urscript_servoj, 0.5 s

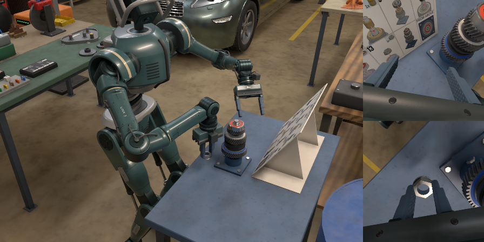R joints 56 33 -67 110 -116 102 -84, 407 -119 891, 0 -1 -100, 47 88 -1, 29. L joints 36 48 -39 117 -117 64 -1, 485 132 965, 45 -54 -71, -77 -64 0, 86. Torso joints 415. Base. Camera 894 -1123 1756, -43 72 -54, 86 51 -1
servoj([0.9850, 0.5829, -1.1684, 1.9122, -2.0177, 1.7774, -1.4683]) # right
rq_move(187) # right
servoj([0.6319, 0.8360, -0.6783, 2.0498, -2.0372, 1.1184, -0.0248]) # left
rq_move(56) # left
set_torso([0.415])
set_base([0.000, 0.000, 0.0000])

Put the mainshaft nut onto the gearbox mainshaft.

servoj([1.3103, 0.5443, -1.3007, 1.8626, -1.7533, 1.7654, -1.7357]) # right
rq_move(214) # right
servoj([0.6340, 0.8362, -0.6776, 2.0508, -2.0356, 1.1207, -0.0237]) # left
set_torso([0.414])
